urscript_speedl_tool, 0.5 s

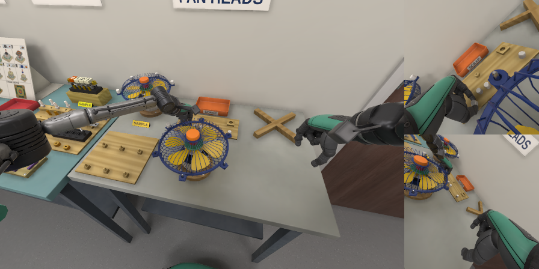R 259 339 266, 0 100 -1, -21 1 98, 32, tips 15 14 124, 15 79 125, 6 44 74, -10 40 66, -21 39 60. L -69 486 524, 1 100 0, -39 0 -92, 2, tips 14 -34 124, 16 -58 125, 7 -44 68, -10 -40 60, -21 -40 54. Base. Head 13 42. Camera 511, -1 72 70, 100 2 0

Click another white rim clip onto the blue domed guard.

speedl(in_tool([0.000, 0.000, 0.000, 0.00, 0.00, 0.00]), a=5) # right
rq_move(169) # right
set_thumb([0.000, 0.000, 0.000]) # right
set_index([0.000, 0.000, 0.000]) # right
set_middle([0.000, 0.000, 0.000]) # right
set_ring([0.000, 0.000, 0.000]) # right
set_little([0.000, 0.000, 0.000]) # right
speedl(in_tool([0.003, 0.027, -0.136, 0.00, 0.00, 0.27]), a=5) # left
rq_move(255) # left
set_thumb([0.002, -0.002, -0.001]) # left
set_index([0.000, 0.000, 0.000]) # left
set_middle([0.000, 0.000, -0.008]) # left
set_ring([0.000, -0.003, -0.006]) # left
set_little([-0.001, -0.003, -0.006]) # left
set_base([0.000, 0.000, 0.000])
set_head([0.00, 0.00])
